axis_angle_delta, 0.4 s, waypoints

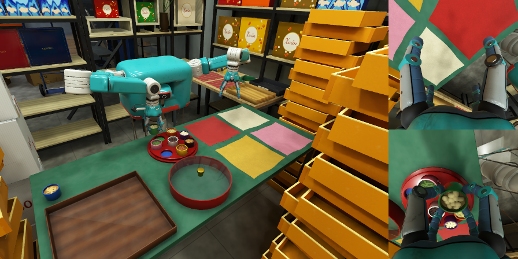R 332 -179 101, -1 -1 -100, -42 91 -1, 49, tips 0 -31 123, 31 0 123, 0 31 123, -31 0 123. L 381 290 209, 0 0 -100, 0 -100 0, 126, tips 0 73 123, 73 0 123, 0 -73 123, -73 0 123. Base. Camera 1176 -560 648, -68 52 -52, 59 81 4

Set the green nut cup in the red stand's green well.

right position: 0.0 2.2 -2.5; rotation: 0.37 -0.32 0.87 1.0; gripper: 3.4; thumb: 0.0 1.0 -0.3; index: -1.3 0.0 -0.4; middle: 0.0 -1.3 -0.4; ring: 1.2 0.0 -0.4
left position: 0.0 0.0 0.0
base: 0.0 0.0 0.0
